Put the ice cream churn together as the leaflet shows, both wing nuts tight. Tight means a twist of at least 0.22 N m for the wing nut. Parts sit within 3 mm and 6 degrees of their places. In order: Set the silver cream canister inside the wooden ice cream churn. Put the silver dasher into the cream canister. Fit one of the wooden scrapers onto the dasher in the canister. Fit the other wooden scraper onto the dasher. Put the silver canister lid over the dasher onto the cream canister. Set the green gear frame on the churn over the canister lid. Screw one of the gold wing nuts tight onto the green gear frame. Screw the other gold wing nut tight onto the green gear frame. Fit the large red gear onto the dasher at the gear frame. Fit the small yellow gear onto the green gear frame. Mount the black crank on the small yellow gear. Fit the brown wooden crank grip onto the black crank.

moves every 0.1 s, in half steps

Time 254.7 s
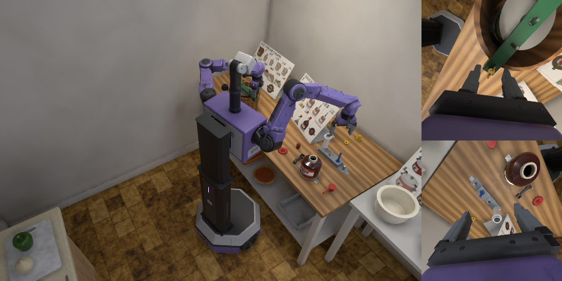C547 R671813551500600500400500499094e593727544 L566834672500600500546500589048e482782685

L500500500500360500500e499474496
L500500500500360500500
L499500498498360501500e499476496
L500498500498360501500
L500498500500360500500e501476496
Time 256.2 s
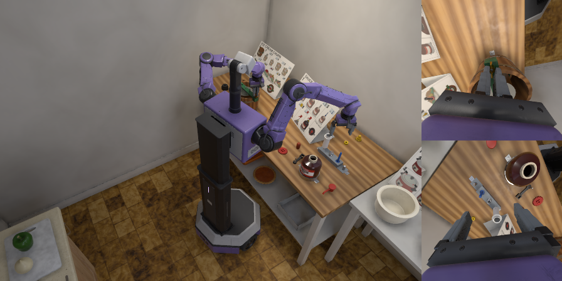C547 R671813551500600500400500499094e593727544 L566834672500600500401500489004e483769682

L499500498500500500488
L497500499500508500500
L497500499500546500500
L499500498500592500500e497520505
L497500499500626500500
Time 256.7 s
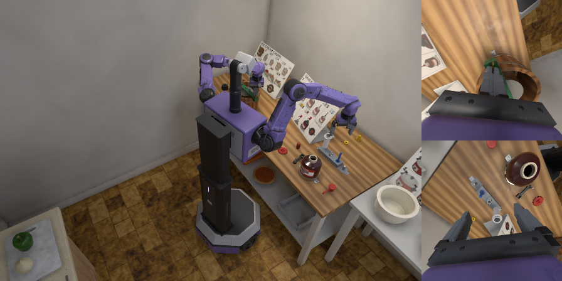C547 R671813551500600500400500499094e593727544 L566834672500600500402500519003e483771682

L497500499500640500500
L497500499500644500500e498528507
L496500499500644500500
L496500499500644500500e500530506
L494500500500644500500
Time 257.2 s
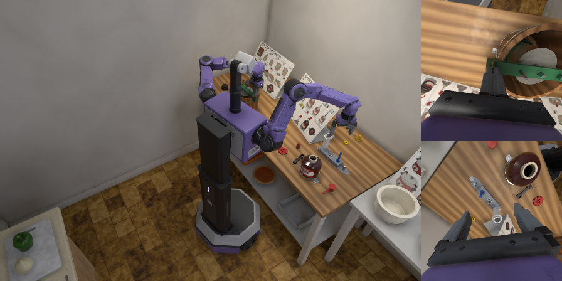C547 R671813551500600500400500499094e593727544 L566834672500600500465501594003e483776684

L494500500502644499500e499530504
R496498501 L494500502502646499500
L492500503502646499500
L492500503500646500500e497526503
L493500504500644500500e497528503
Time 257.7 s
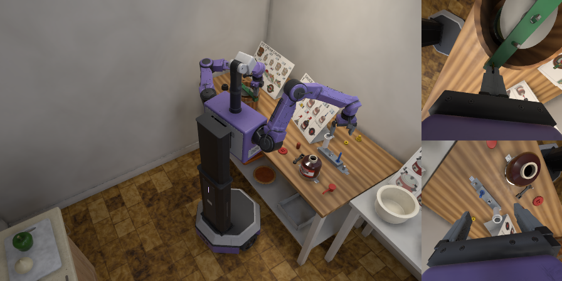C547 R671813551500600500400500499094e593727544 L566834671500600500564500577003e483781685

L493500504500644500500e499528503
L494500506502644499500e501526502
L496500506502646499500e501526502
R498498501 L496500506502646499500
R498498501 L497500505502638499500
